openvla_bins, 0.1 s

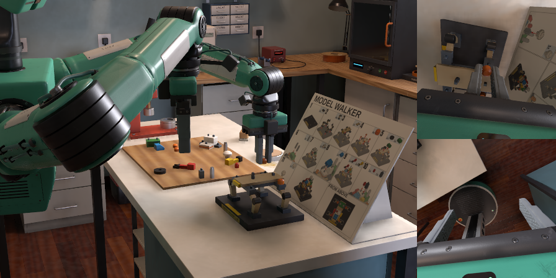R -48 -4 1129, 1 96 29, 7 29 -96, 110. L 147 52 1577, 0 96 28, 92 -11 37, 16. Base. Camera 1425, -1 -96 -28

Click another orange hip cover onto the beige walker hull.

128 128 128 128 128 128 255 129 131 128 128 128 128 0 128 128 128
